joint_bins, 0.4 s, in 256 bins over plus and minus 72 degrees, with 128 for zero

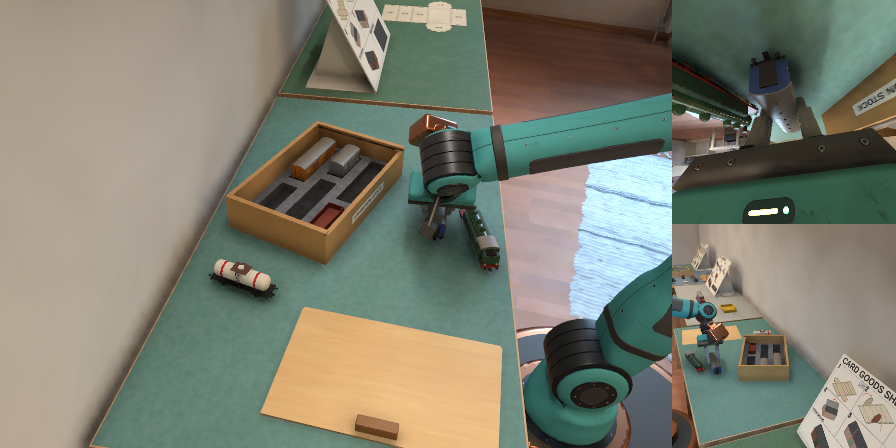R joints -4 -26 134 -37 76 101, 383 -109 36, 2 -58 -82, 100 4 -1, 33. Camera 409 764 684, 15 -76 -63, -98 -20 1

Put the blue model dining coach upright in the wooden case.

129 127 116 129 139 120 55
